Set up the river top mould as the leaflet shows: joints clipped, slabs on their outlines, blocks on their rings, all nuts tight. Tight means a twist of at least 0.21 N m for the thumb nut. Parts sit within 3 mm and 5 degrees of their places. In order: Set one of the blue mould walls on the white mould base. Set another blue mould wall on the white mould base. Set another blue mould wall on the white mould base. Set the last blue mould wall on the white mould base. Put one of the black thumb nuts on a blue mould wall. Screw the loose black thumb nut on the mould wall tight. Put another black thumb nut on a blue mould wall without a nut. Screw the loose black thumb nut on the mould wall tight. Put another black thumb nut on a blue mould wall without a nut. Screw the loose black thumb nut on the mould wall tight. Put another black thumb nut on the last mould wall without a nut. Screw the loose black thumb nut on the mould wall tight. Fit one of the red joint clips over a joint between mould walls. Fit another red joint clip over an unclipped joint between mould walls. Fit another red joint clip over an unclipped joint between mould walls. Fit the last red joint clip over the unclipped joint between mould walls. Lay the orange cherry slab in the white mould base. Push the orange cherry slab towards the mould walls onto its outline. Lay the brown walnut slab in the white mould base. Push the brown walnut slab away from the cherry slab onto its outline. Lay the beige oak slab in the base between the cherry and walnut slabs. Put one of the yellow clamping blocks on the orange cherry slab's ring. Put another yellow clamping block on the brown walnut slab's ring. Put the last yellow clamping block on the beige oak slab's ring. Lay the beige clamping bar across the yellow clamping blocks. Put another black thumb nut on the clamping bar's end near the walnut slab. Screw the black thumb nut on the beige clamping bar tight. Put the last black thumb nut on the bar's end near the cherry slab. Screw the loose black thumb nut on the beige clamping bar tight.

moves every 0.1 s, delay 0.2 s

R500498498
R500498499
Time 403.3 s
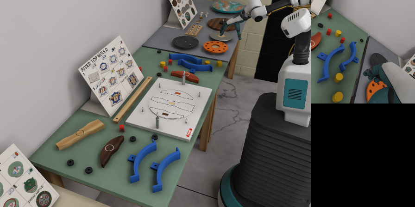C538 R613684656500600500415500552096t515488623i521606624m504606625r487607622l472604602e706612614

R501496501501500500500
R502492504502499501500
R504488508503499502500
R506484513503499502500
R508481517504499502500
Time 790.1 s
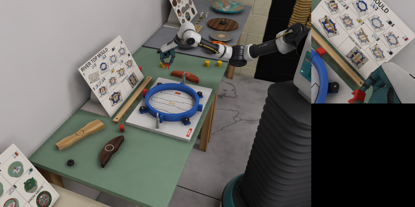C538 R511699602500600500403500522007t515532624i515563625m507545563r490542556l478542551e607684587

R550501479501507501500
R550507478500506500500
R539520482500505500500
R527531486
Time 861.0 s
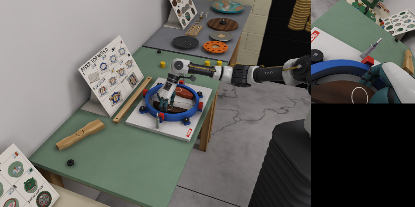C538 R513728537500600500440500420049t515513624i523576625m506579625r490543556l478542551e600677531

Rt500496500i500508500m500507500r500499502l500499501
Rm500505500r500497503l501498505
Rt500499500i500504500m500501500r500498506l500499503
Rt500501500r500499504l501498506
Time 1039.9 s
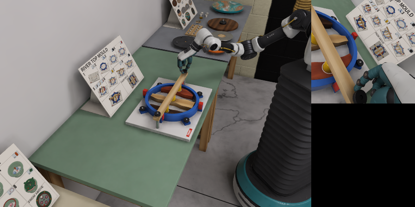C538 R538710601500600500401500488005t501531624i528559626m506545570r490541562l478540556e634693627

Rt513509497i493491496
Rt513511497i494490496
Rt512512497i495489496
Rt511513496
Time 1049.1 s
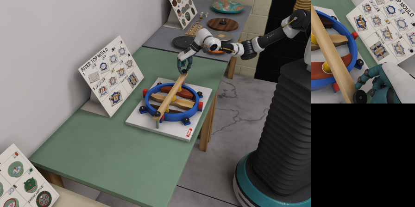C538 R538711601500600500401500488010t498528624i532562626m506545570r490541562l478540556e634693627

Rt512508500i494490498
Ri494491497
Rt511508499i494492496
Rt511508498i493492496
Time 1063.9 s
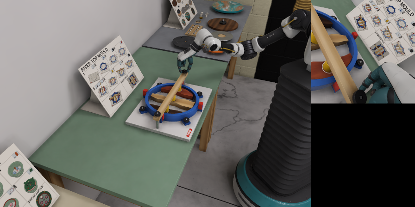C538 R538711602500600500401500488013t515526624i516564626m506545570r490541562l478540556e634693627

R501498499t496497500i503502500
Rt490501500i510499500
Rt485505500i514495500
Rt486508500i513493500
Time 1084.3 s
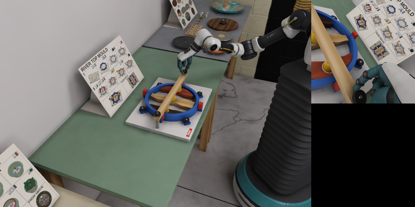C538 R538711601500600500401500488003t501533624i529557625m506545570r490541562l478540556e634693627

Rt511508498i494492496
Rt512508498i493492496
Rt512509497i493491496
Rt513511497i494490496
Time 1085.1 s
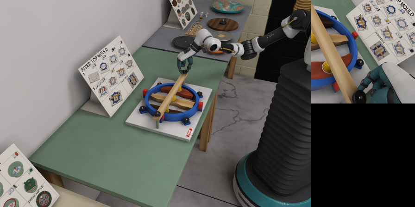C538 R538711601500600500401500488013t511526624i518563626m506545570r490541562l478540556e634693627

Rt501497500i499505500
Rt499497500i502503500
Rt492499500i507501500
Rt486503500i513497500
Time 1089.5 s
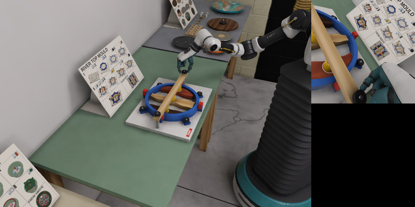C538 R538711601500600500401500488019t513522624i517568625m506545570r490541562l478540556e634693627

Rt492508500i507492500
Rt501510500i500490499
Rt508512499i494488497
Rt510512498i493487496
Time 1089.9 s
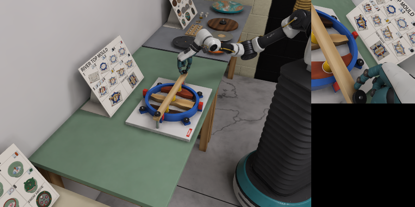C538 R538711601500600500401500488008t498530624i531560625m506545570r490541562l478540556e634693627

Rt512508499i494490496
Ri494490496
Rt512508499i493491496
Rt512509498i492491496
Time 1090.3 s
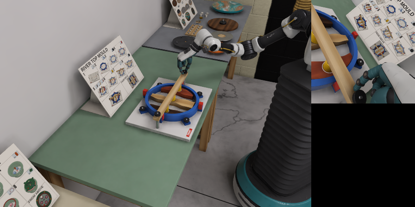C538 R538711602500600500401500488005t501531624i529558625m506545570r490541562l478540556e634693627

Rt513509498i492491496
Rt514510497i493490496
Rt515511497i495489496
Rt515512497i496489496
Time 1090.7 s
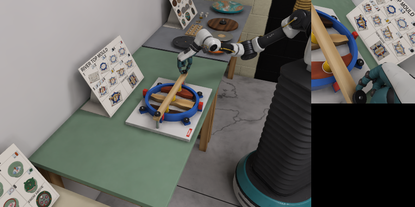C538 R538711601500600500401500488010t503528624i522562626m506545570r490541562l478540556e634693627

hold
Rt509509498i498492497
Rt508501499i499500499
Rt508495500i499505500
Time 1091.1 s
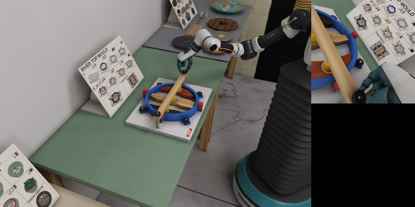C538 R538711602500600500401500487012t507527624i516563625m506545570r490541562l478540556e634693627

R502497498
hold
Ri500502500
hold
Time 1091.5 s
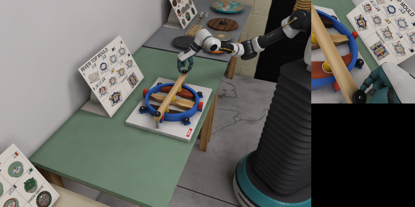C538 R538711601500600500401500488019t515522624i515568625m506545570r490541562l478540556e634693627

Ri500499500
Rt500501500i500501500m500500502r500500501l500500501
Rt500501501i500502500m500499504r500499503l501498503
Rm500499504
R501498499500497500500m500499503r500499503l501499503
R502498500500490500500t500501500
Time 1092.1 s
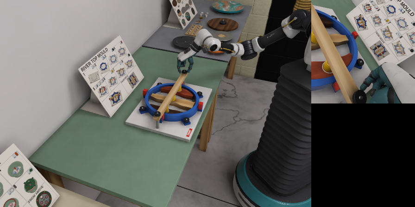C538 R538711601500600500401500488019t515522624i516570625m506544572r490541564l479539558e634693627

R502498500500483500500
R502498501500476500500
R502498500499475500500
R502498500499478500500
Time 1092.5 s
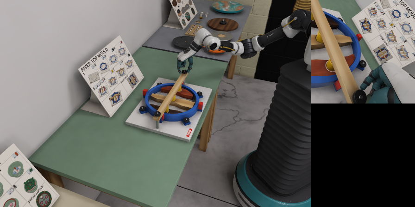C538 R539711602500600501405500468018t515523624i516570625m506543574r490540566l479539560e634690631

R502498499499485501500
R501498499500492501500
hold
hold
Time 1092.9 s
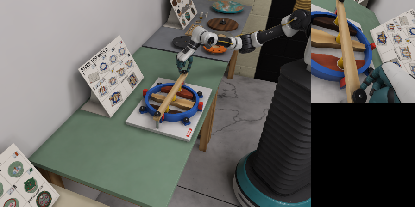C538 R539711602500600500415500447018t515523624i516570625m506543574r490540566l479539560e633686635

hold
Rt500505500i500496500
hold
Rt500505500i500496500
Rt500501500i500499500
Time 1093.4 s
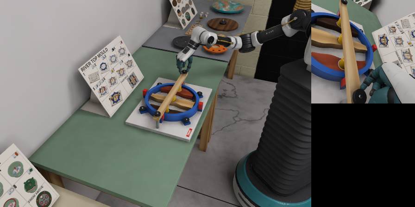C538 R539711602500600500415500447015t515525625i516568625m506543574r490540566l479539560e633686635

Rt501512497i501489497m500500499r500500499l500500499
Rt502523493i503478493m500500497r500500497l500500497
Rt503531488i505470488l501500497
Rm500500497r500500497
R501498499500503500500t503529489i505473489m500500497r500500497l501501497
R502497499500508500500t502523492i504478492m500500497
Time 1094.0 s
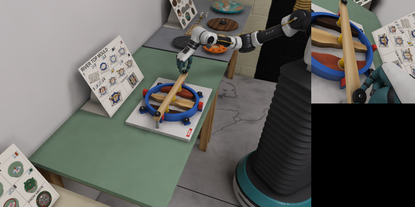C538 R539711602500600500415500447011t515528624i515566625m506543571r490540563l479539557e633686635

R502497498500512500500t502517495i503484495m500500497r500500497l500500498
R501498499500515500500t502514496i502487496m500500497r500501497l500500498
R501498499500515500500t503515496m500500497l500500498
R501498499500515500500t504517496i502485496m500500497r500501497l500501498
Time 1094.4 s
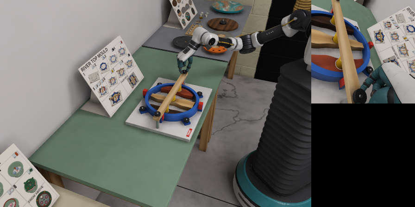C538 R539711602500600500409500460012t513527624i515566625m506543567r490540560l479539554e634688634

R501498500500516500500t505519495i502484496m500500497
R501498500500516500500t507522493i503481494m500501498r500501498l500501499
R502498499501516500500t507525492i503478493l500501499
R502498499501516500500t508528490i503476491m500501499r500501499
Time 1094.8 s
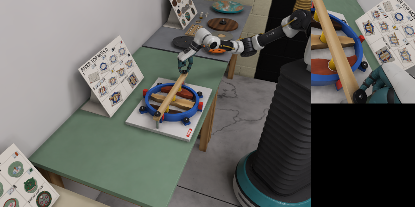C538 R539711601500600499402500480011t511528624i516565625m506544564r490541557l479540552e635691630

R501498499500516500500t510530489i504473489r499502499l500501499
R501498499500516500500t512531488i505472488
R502498499501516499500
R502498499501516499500t513531488i505473489
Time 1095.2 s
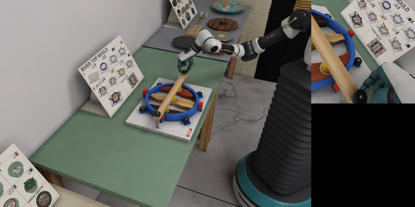C538 R539711601500600499400500501011t509529624i515564625m507545563r490543556l478542551e634695624

R502498499500514500500
R502498499500511500500
R502498499500507500500t514531488
R502498499500506500500
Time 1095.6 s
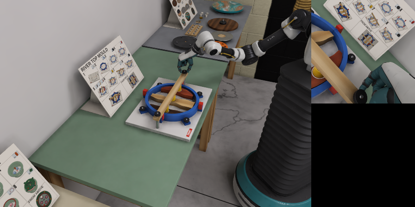C538 R539711601500600499402500520010t509529624i518564625m507545563r490543556l478542551e634697618

R502498499501505500500t516530488
R501498498501506500500
R501498498500506500500t517530487
R501498499500506500500
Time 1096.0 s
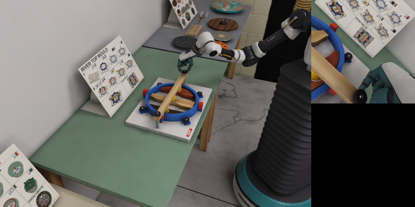C538 R539711601500600500403500526010t509530624i518564625m507545563r490543556l478542551e633698615

R501498499500505500500t518530487
R501498499500505499500
R501498499500505500500
R501498498500505500500t518531487
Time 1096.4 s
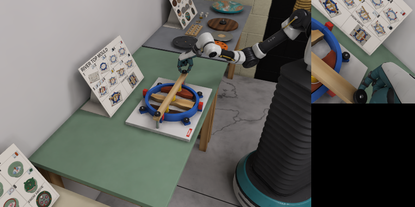C538 R539711601500600500406500533010t510529623i518565625m507545563r490543556l478542551e633698613

R502498498500505500500
Rt519531487
R501498499
hold
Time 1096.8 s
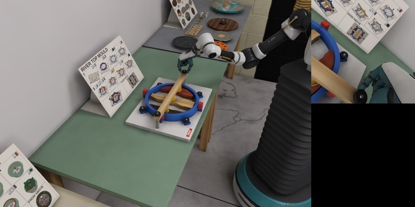C538 R539711601500600500407500537010t511529624i518565625m507545563r490543556l478542551e632698611

hold
Rt510518494i500483494
R501497499t501502500i500498500
Rt499498500i500502500
R501495499t500496500i501504500
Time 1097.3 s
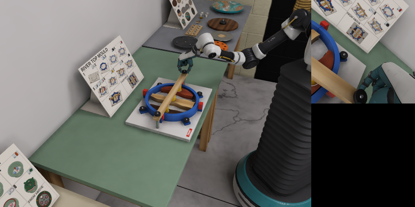C538 R539711601500600500407500537012t512528624i517565625m507545563r490543556l478542551e632698611

R502492500t502492500i500507500m500499502r500499502l500499501
R501487500t503493500i498507500m500499506r500498504l500498504
R501483500t503496500i498503500m500499508r501497505l501497504
R501481499t502500500i498500500m500499507r500499506l501499505
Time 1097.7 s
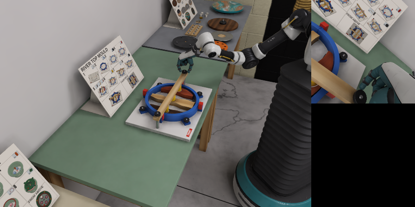C538 R539708601500600500407500538023t513520624i517573626m507543567r490541559l478540553e631697611

R501487499m500500505
Ri499499500m500500503r500500504l501499503
R502498500m500501502l500500502
Rr500500502l500500502
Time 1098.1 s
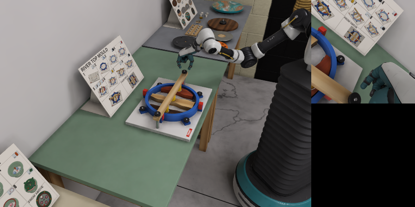C538 R539704601500600500407500538022t515521624i516572626m507543573r490541564l479539557e629696610

hold
Rr500500501
R501497499t500494500i500506500
R501488499t500488500i500512500
R501477499
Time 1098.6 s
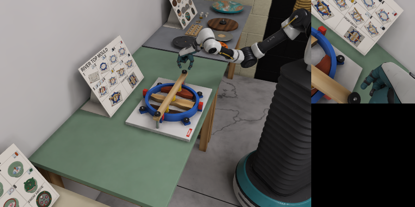C538 R539704601500600500407500538023t515520624i515573626m507544574r490540566l478539559e630696610

R501463500
R501455499
R501452499
R501455499
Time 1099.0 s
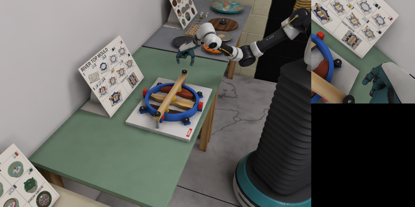C538 R539693601500600500407500538039t515509624i515584626m507544574r490540566l478539559e625692609

R501463500
R502472500
R502484500
hold
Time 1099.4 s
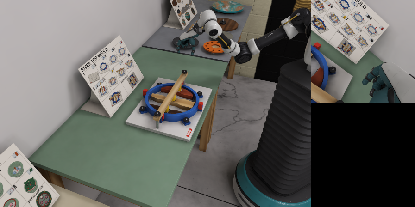C538 R539679601500600500407500538040t515509624i515584626m507544574r490540566l478539559e618685606

hold
R501498499
hold
hold
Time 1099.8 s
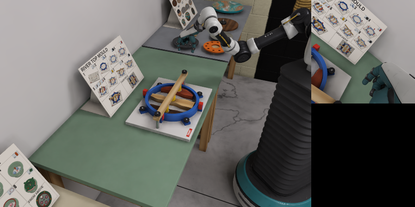C538 R539677601500600500407500538040t515509624i515584626m507544574r490540566l478539559e618684606

hold
hold
hold
hold
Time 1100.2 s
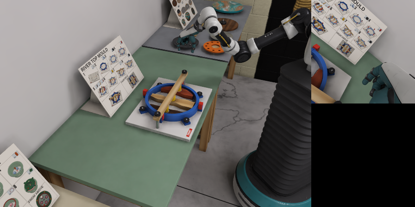C538 R539677601500600500407500538040t515509624i515584626m507544574r490540566l478539559e618684606

hold
hold
hold
hold
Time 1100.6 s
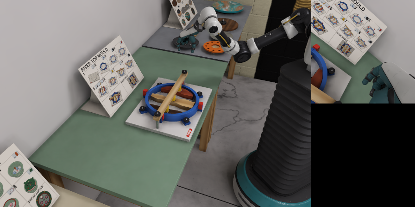C538 R539677601500600500407500538040t515509624i515584626m507544574r490540566l478539559e618684606

done
